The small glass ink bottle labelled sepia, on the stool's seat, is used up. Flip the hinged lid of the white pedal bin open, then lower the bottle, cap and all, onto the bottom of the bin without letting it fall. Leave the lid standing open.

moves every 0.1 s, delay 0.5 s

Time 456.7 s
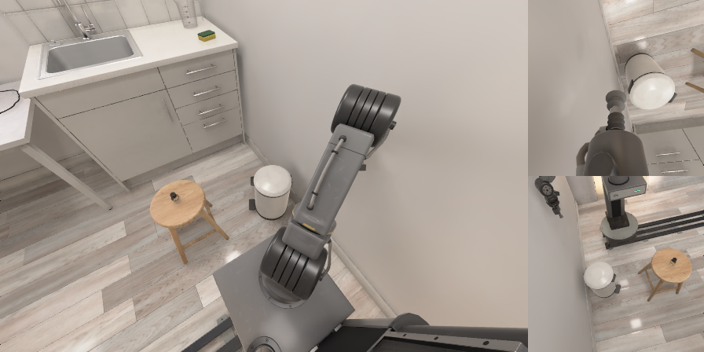C553 R586667384500600500416500446040e552559329

hold
R499500501
R497501504499497499500
R493502509498494499500
R488503515497490498500e490507513
R483504522496486497500e483510518
R477505527495482495500e478514522
R471506531494478494500e473516524
R464505535493476493500e467519525
R457505538492473491500e461521524
R449504538492471489500e454522522
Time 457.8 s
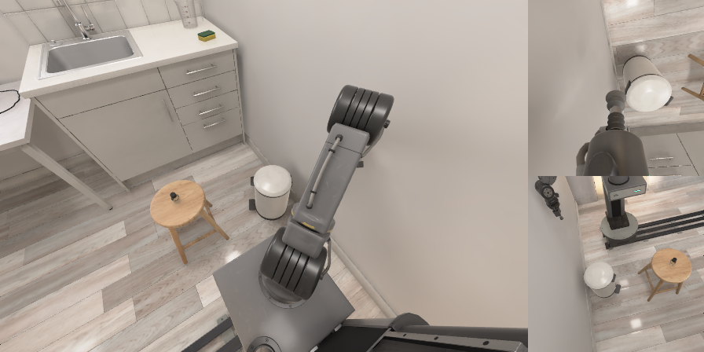C553 R583667388502600497421500439040e549561332

R442502538492470488500e448524519
R436500537492469487500e445526515
R429499534492469486500e442527509
R423497529493469485500e441527503
R419495523494470484500e442526496
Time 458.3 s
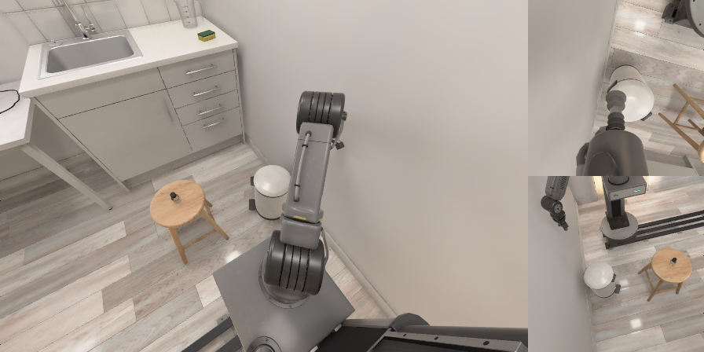C553 R565670406517598489453498412040e533570345

R419493517496471485500e444524491
R420493511497473485500e448524488
R423493505498476486500e454522484
R429493500498479487500e462520483
R438493496499483489500e467518482
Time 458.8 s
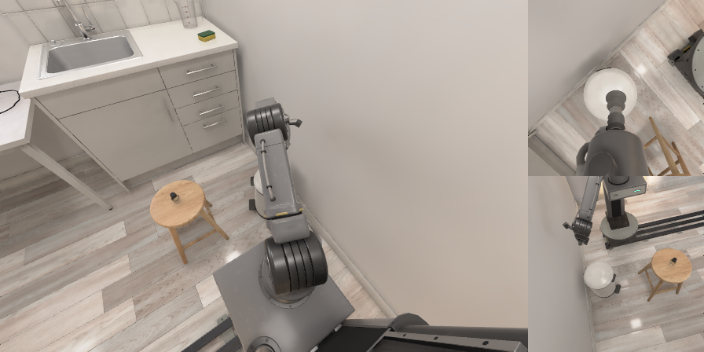C553 R528670425547588494509488401040e502585351

R450494494500486492500
R462496494500489494500
R477498496500494496500
R490499498500497498500
hold
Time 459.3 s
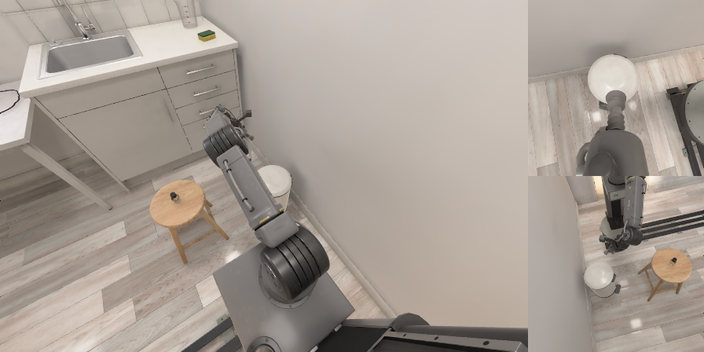C553 R485666430568572517549473417040e476597344

R500500500
hold
hold
R500501500
R500504500e500505500
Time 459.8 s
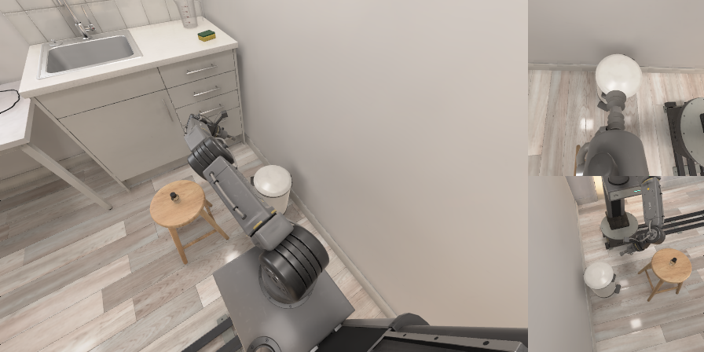C553 R467664427571564529560467427040e467602339

R500508500e499509500
R500511500e500512500
R500514500e500515500
R501519500e500519500
R500522500e500522500
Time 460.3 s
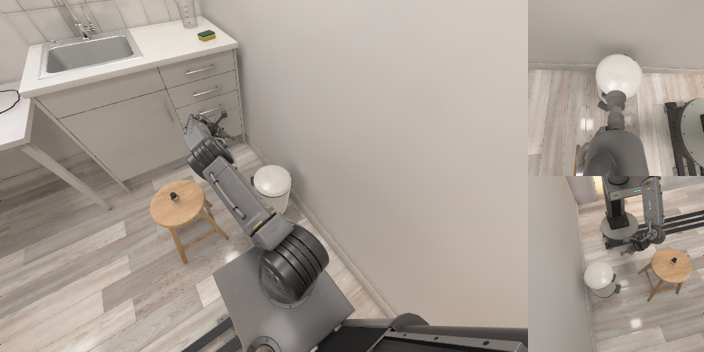C553 R467664427571564529560468427040e467602339

R500525500e500525501
R500527500e500527501
R500527500e500526501
R500525500e500524501
R500524500e500524500
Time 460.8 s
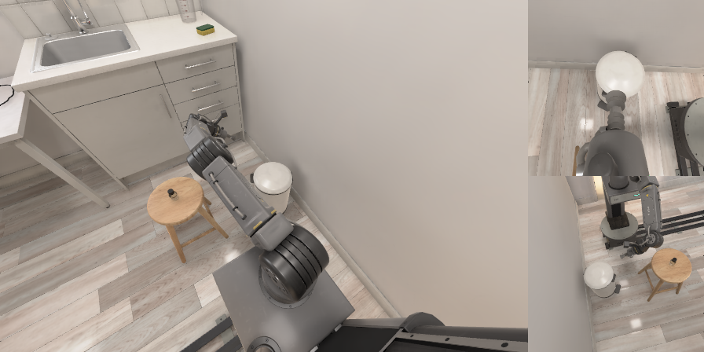C553 R467663427571564529560468427040e467600339

R500523500e500523500
R500521500e500522500
R500521500e500522500
R500522500e500523500
R500523500e500523500
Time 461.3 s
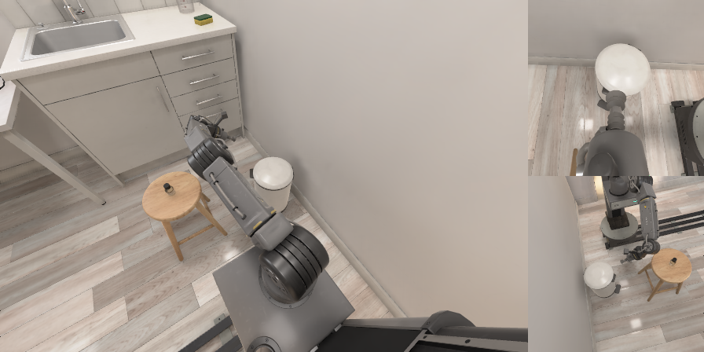C553 R467665427571564529560467427040e467602339

R500523500e500523500
R500522500e500523500
R500522500e500523500
R500523500e500523501
R500522500e500522501
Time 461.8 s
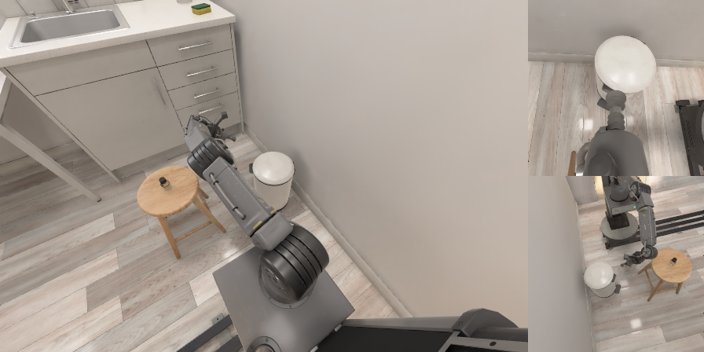C553 R467665427571564529560467427040e467602339

R500520500e500521500
R500522500e500522500
R500522500e500523500
R500523500e500523500
R500521500e500522500
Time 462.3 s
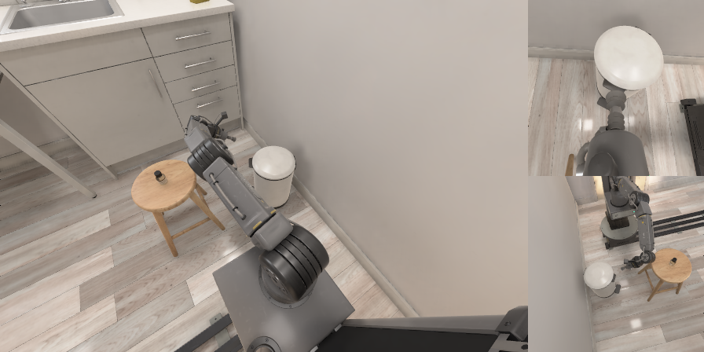C553 R467666427571564529560467427040e467602339

R500522500e500522500
R500522500e500522500
R500522500e500522500
R500522500e500522500
R500521500e500522500
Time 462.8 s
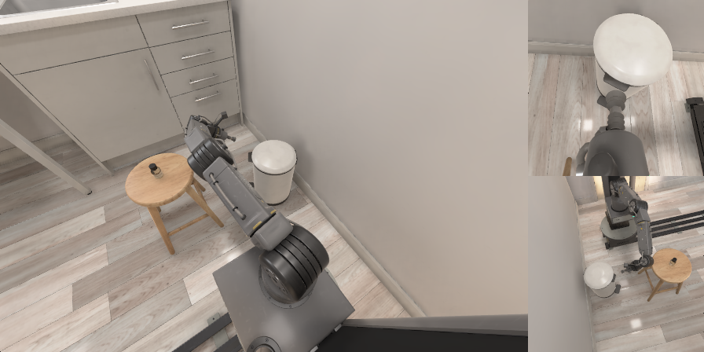C553 R467665427571564529560467427040e467602339

R500520500e500520500
R500517500e500518500
R500513500e500515500
R500509500e500510500
R500505500
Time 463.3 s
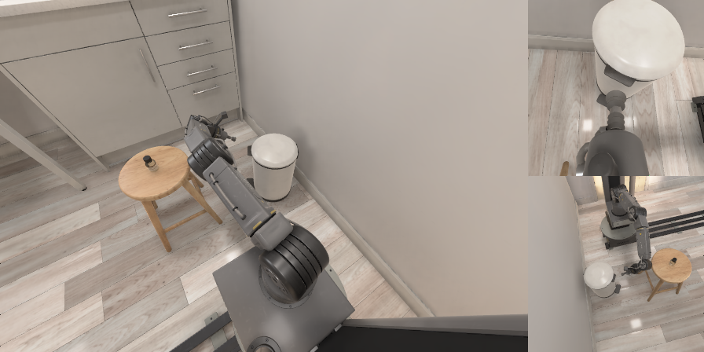C553 R467665427571564529560467427040e467602339

hold
hold
hold
R503510501
R507521503
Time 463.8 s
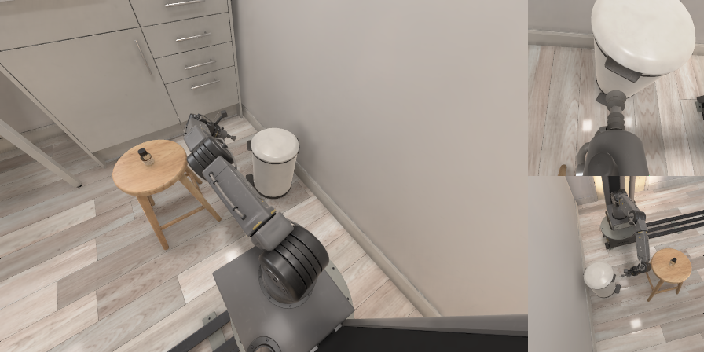C553 R467664427571564529560467427040e467602339

R511532504
R513538505501499500500
R516538505
R517532505500499500500
R519521504
R519510502
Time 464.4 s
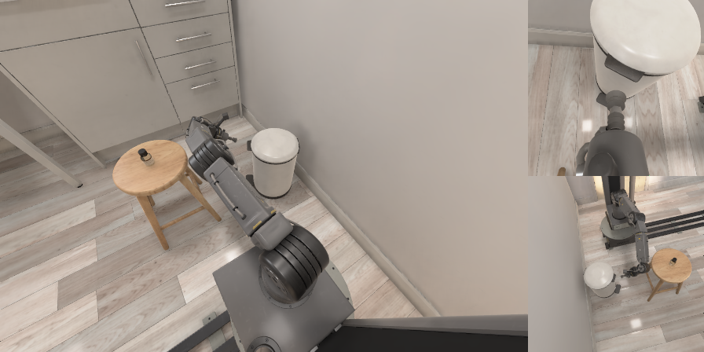C553 R468669428571564529560467427040e467605340

R516499501
R513491501
R507482500
R502476500
R502472500
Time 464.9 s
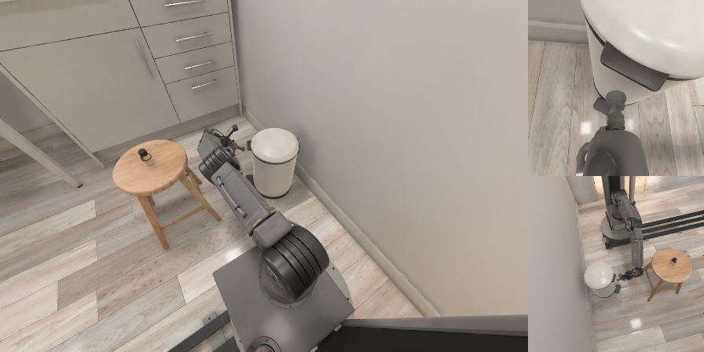C553 R477686430571564530561467427040e471615343

R506469500
R512464501
R517460501
R521456501
R525454501
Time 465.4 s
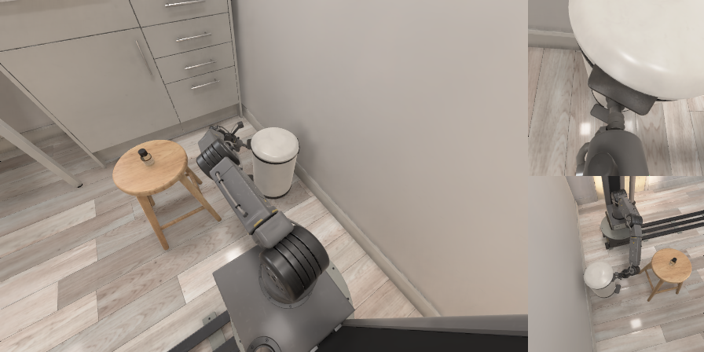C553 R483680431570564531561468427040e471606342

R531455502
R535457502
R539461502e515474494
R543465502
R545470503
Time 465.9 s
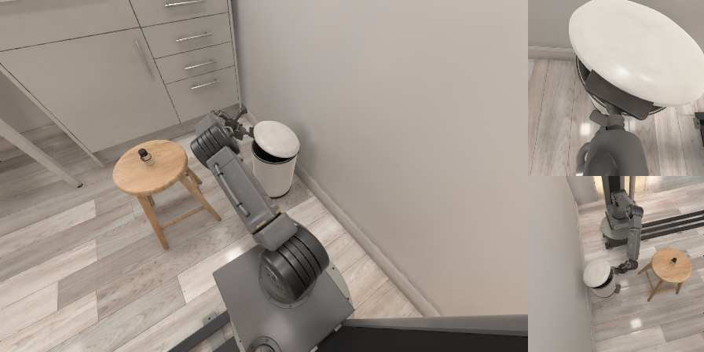C553 R489659431570564531561468428040e473589339

R547473503
R547479502
R544484502
R538489503
R534493502
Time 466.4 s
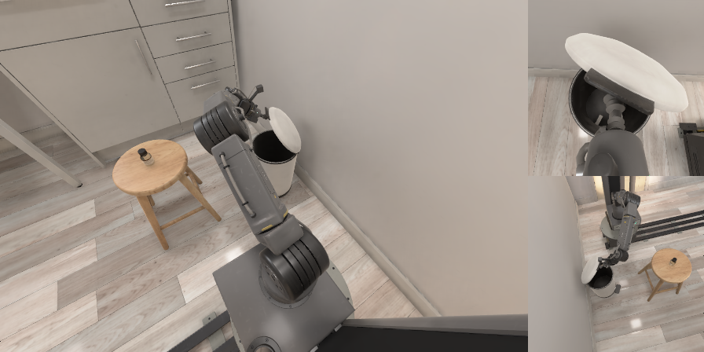C553 R508635432570564531561468428040e481572336

R529496501
R524498501
R517499501
R511499501
hold
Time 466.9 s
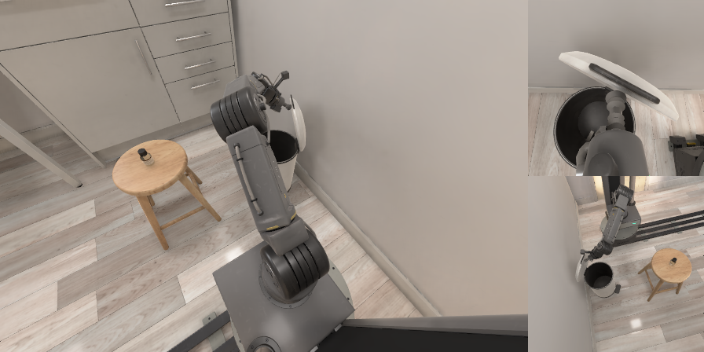C553 R532624434570564530561468427040e492565336

hold
hold
R500500500
R498501500
R489507497498499503500
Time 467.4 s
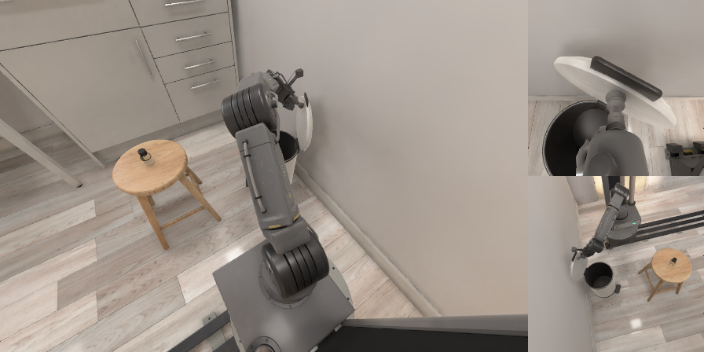C553 R544623434570564530561468427040e497563337

R479514494496498507500
R469522490494496511500
R464530487492495514500
R468535486491495515500
R475539485491496516500
R482543485490495516500
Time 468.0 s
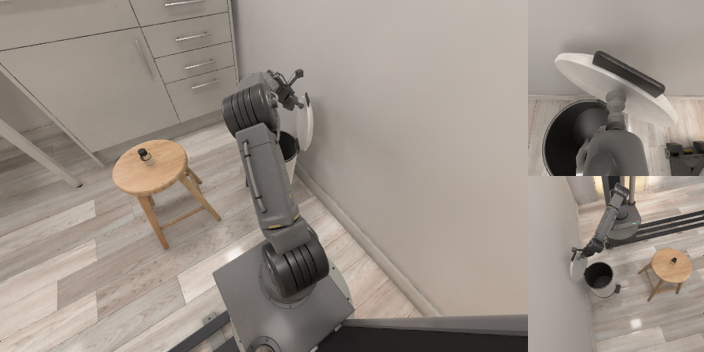C553 R541625433568567530563468429040e497563337

R487545485490495516500e515506509
R489546484491495516500
R489546485491495516500
R492548486491496515500
R494548488492496514500
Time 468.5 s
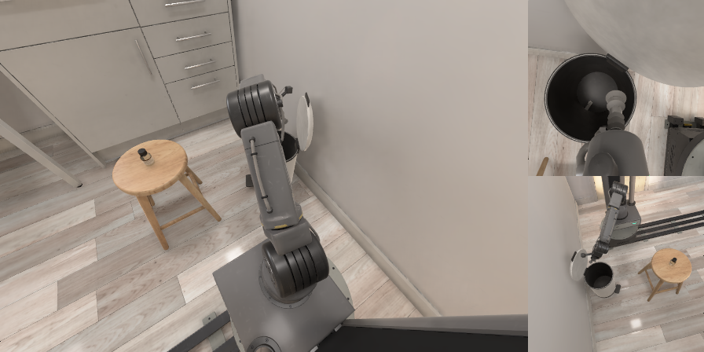C553 R525644426545586523576476439040e501562337

R496548490494496512500
R499547491495497511500
R501539487495498509500
R502529482497498506500
R502516479498499503500
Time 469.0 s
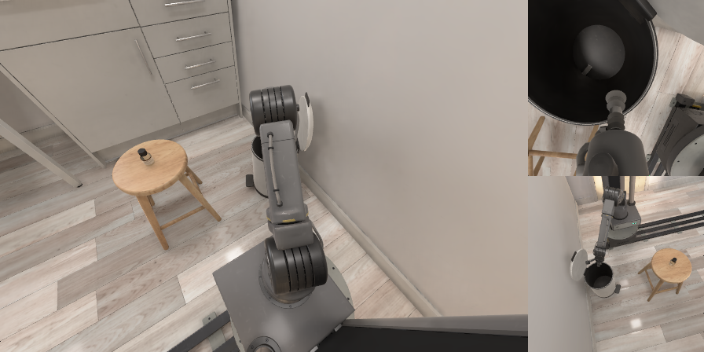C553 R519667419519598510585489449040e510567343

R503505479
R503499480
R503499479
R502500481
R501500487
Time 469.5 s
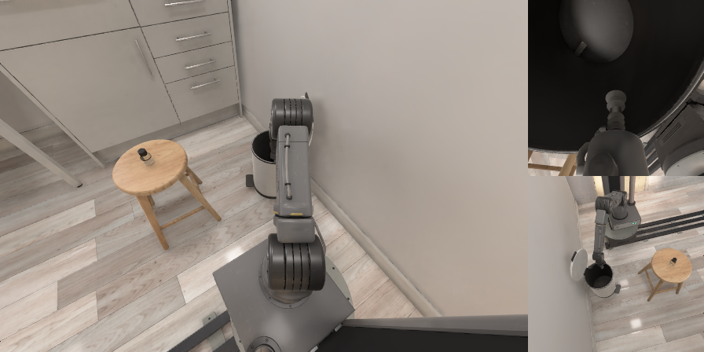C553 R519691410501600501589500454040e521577350

R501501492
hold
R500500497500500500500
hold
hold
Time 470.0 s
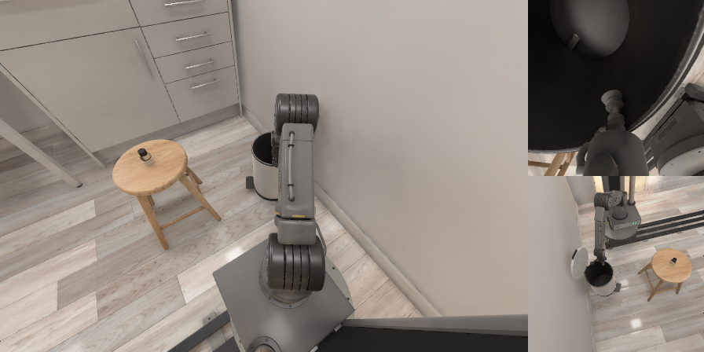C553 R520690402500600501589500454040e522572347

R499497505e496501501
R499490511e495500500
R499475514
R498461513
R492454509
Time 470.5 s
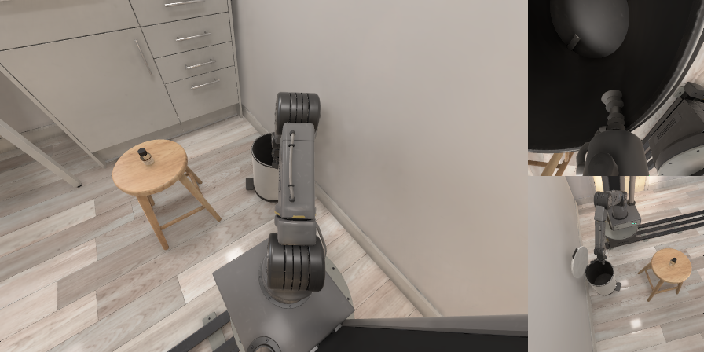C553 R520690400500600501589500454040e522571347

R484454503
R473459497
R463466493500500501500
R457472491
R456475491500500501500
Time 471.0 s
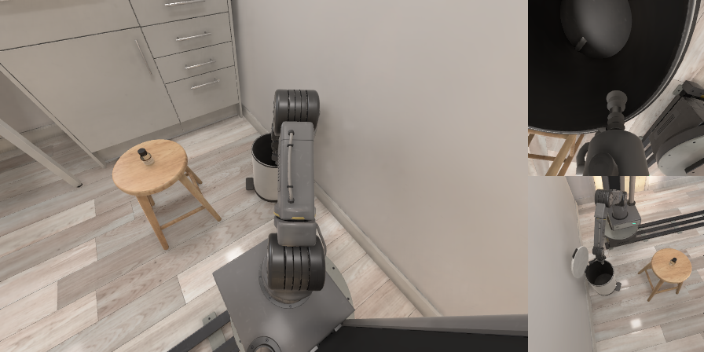C553 R519680405500600501589500454040e521567344

R455476491
R455475490501500501500
R455476490
R456476490
R455476490500500501500
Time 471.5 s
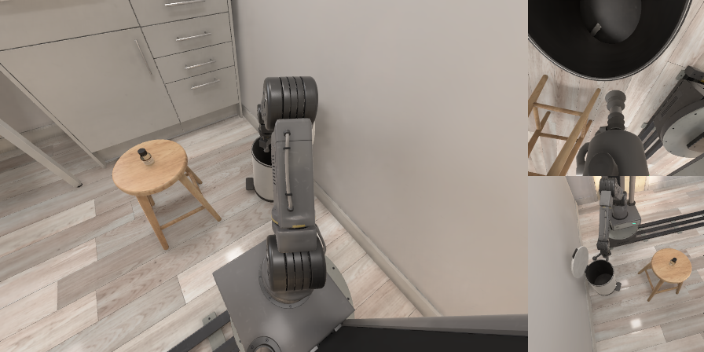C553 R503659403499600501589501454040e514556335

R455476490e483495488
R455477490500500501500
R454478490501500501500
R453480489
R452482489
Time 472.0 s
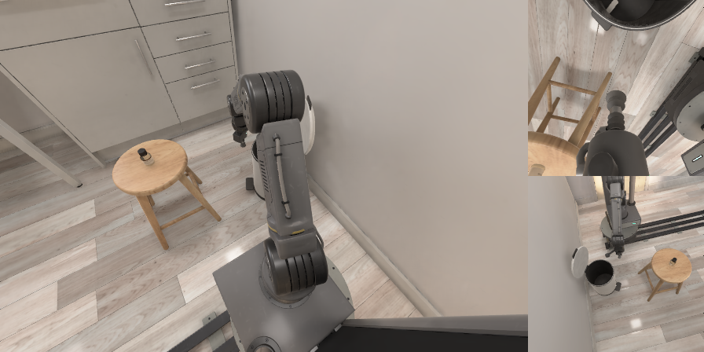C553 R478645398498600502589503454040e506550327

R452484490500500501500
R452485490
R451487489501500501500
R450489489
R450491489501500501500
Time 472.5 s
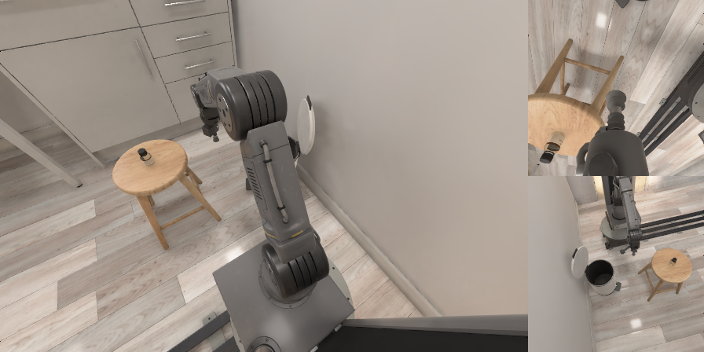C553 R453633392497600503589504454040e497549322

R450493489
R450494489
R449496488501500502500
R449497488
R451498489
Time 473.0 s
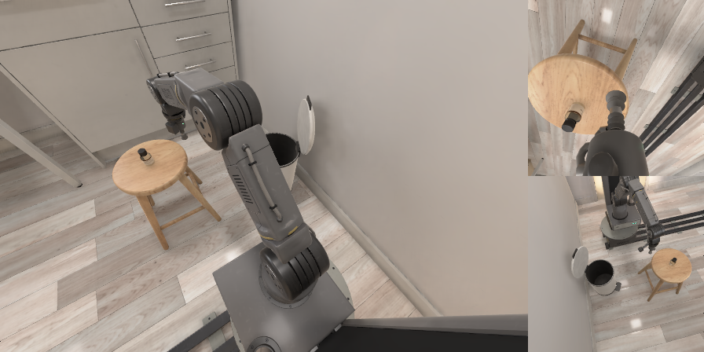C553 R426625386495600504589506454040e486554321

R461499492
R474499495
R487499498
hold
hold
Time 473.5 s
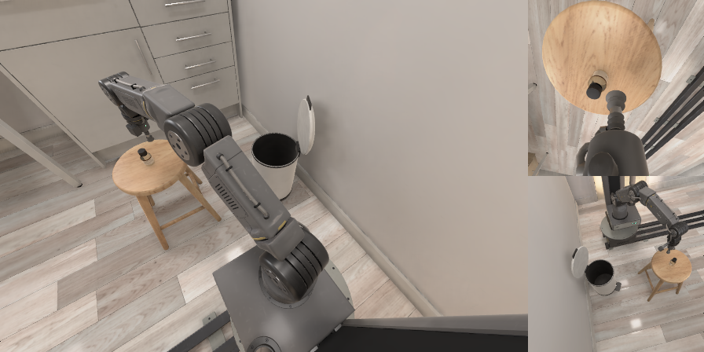C553 R398622379494600505589508454040e470567322

hold
R499505502500500501460
R498512504
R498519507
R498522508
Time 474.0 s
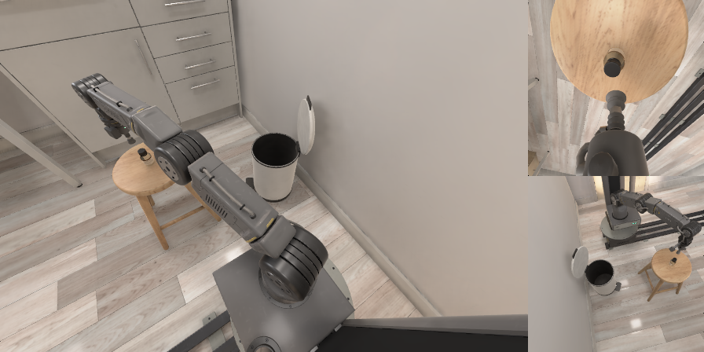C553 R385621376494600506589508454040e459582323

R498521507
R499518504
R500515502
R500512500
R500509500
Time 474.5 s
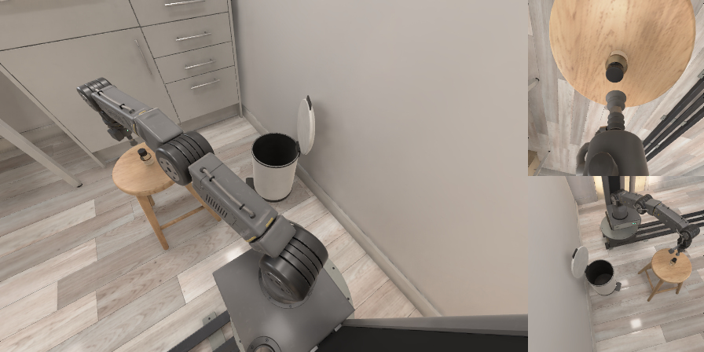C553 R385626378493600506589509454000e459585324

R500506500
R500504500501500500500
hold
hold
hold
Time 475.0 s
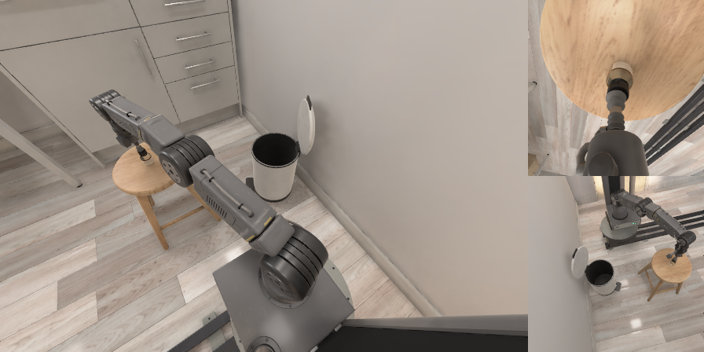C553 R384636380493600505588509454000e458588325

R500495500
R503486500500499500500
R511474501500497500500
R522471504499495499500
R536479509499492499500
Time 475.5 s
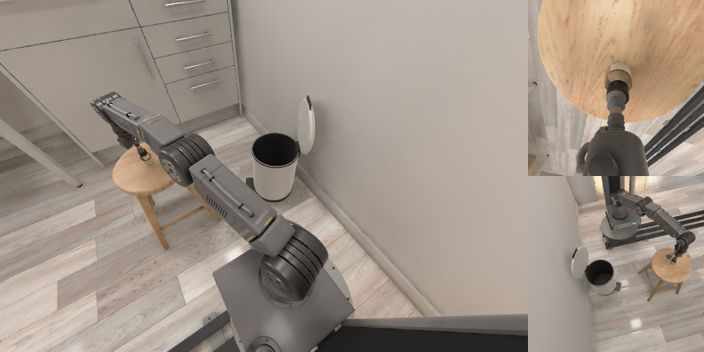C553 R384636380493600506588509454000e458587325

R547491514499488498500
R551496516499487497500
R551498517499487497500
R552498517499486498500e528478502
R552499517499486498500
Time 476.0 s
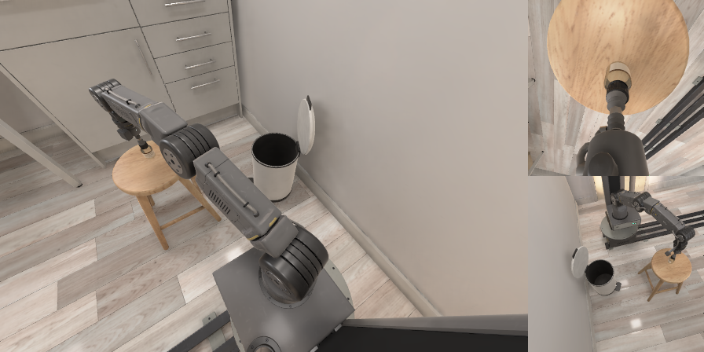C553 R392626381493600505591509460000e463579325

R552498517499487497500
R550498516499487497500
R540499512499490498500
R527499508499493498500
R513500504
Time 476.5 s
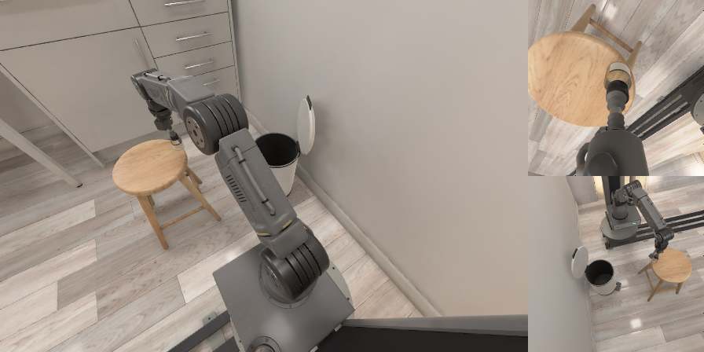C553 R420624390496600502599504484000e480562327

R504500502500499500500
hold
hold
B500500499
B500500492
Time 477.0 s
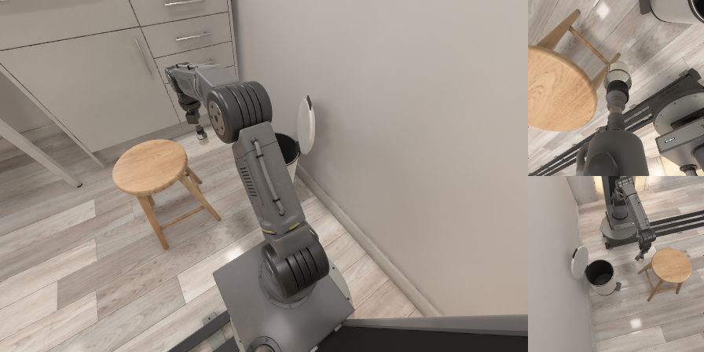C553 R441624397500600500600500503000e492556328

B500500479
B500500465
B500500452
B500500442
B500500434
B500500430
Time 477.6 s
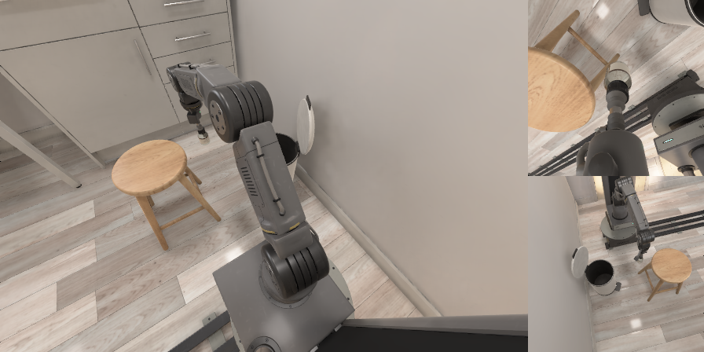C553 R441624397500600500600500503000e492556328

B500500429
B500500432
B500500438
B500500447
B500500458
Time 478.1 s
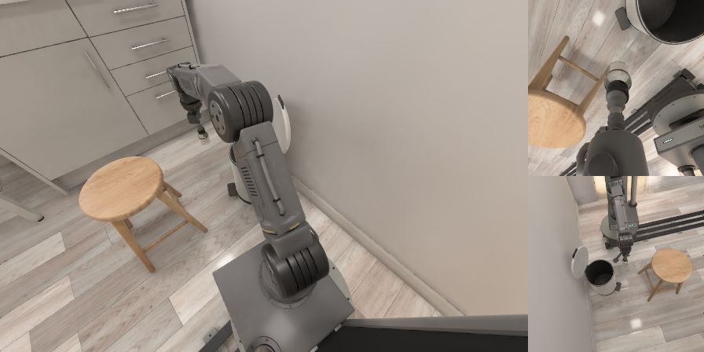C553 R441624397500600500600500503000e494556329

B500500472
B500500487
hold
hold
hold
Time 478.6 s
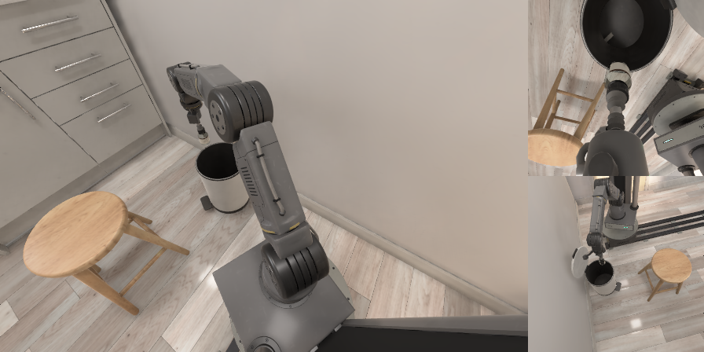C553 R441624397500600500600500503000e492556328

hold
R500512501
R499526502
R499540503
R499548503
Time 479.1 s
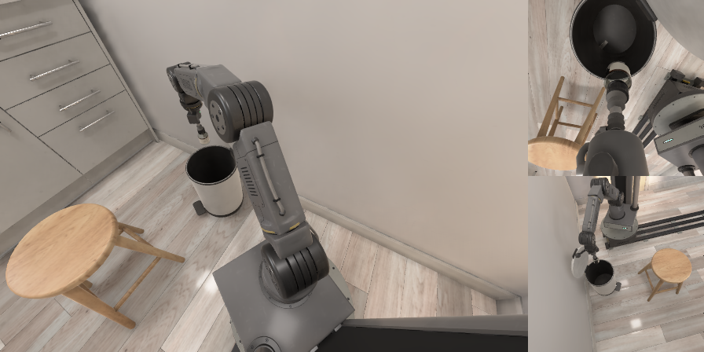C553 R441624397500600500600500503000e492556328

R500552503
R500552503
R499552503500500500500
R499552502
R500552501
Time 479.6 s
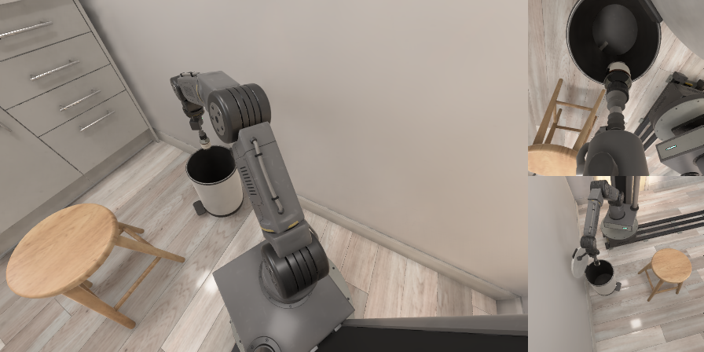C553 R441634398500600500600500503000e491559331

R500552500
R500552500
R500552499
R500552500
R500552500
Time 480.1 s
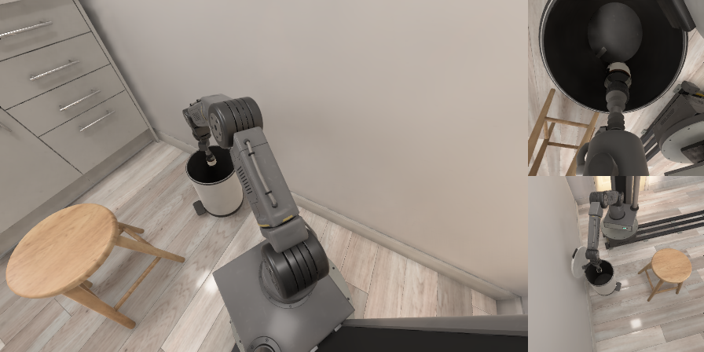C553 R441666400500600500600500503000e486575340

R500552500e489539506
R500552500e490541504
R500552500
R500552500
R500549500
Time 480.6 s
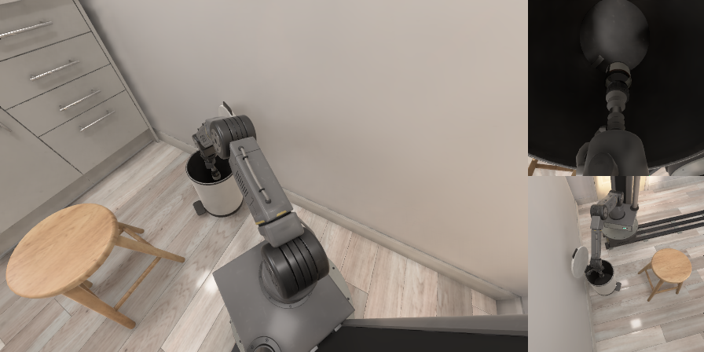C553 R441693400500600500600500503000e483589346

R500544500
R500534500
R500525500
R500518500
R500515500
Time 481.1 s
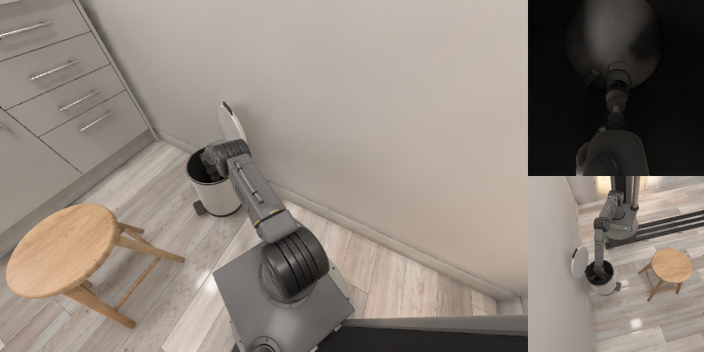C553 R441722400500600500600500503000e479613348

R500511500
R500507500
R500503500
hold
hold
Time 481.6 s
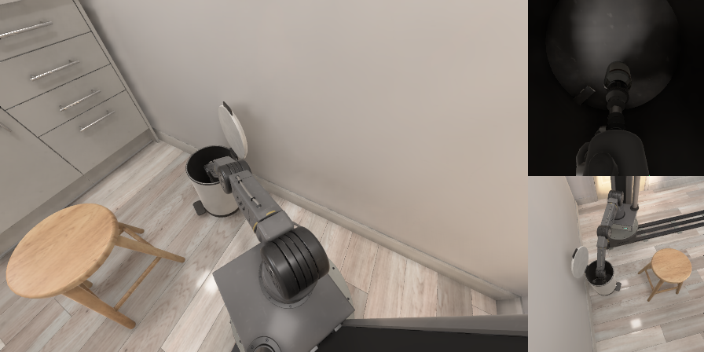C553 R441740400500600500600500503000e479633346

R500503499500500500530
hold
hold
hold
hold
hold
